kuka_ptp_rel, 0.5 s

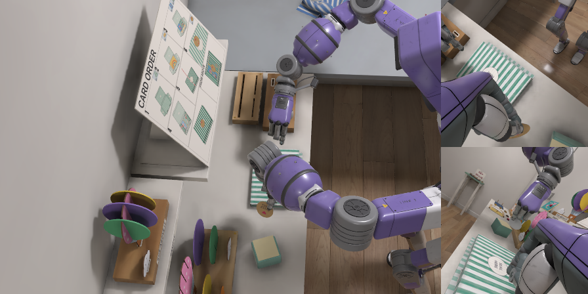R joints 130 48 -124 90 -1 37 78, 536 -92 85, 7 44 -89, 15 88 45, 0, tips 21 44 80, 17 48 124, 6 44 74, -10 40 66. L joints 139 28 -116 83 -67 72 122, 551 142 119, 14 51 -85, 23 82 53, 0, tips 15 -42 124, 17 -53 125, 6 -45 63, -10 -43 56. Torso joints 364. Base. Camera 475 878 1596, 14 -52 -84, -99 -11 -9

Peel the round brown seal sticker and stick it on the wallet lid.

R: PTP_REL {A1 -1.54, A2 -2.47, A3 0.93, A4 -2.70, A5 0.61, A6 0.52, A7 -0.39}
L: PTP_REL {A1 -0.78, A2 -4.18, A3 1.02, A4 0.93, A5 0.14, A6 0.32, A7 -14.54}
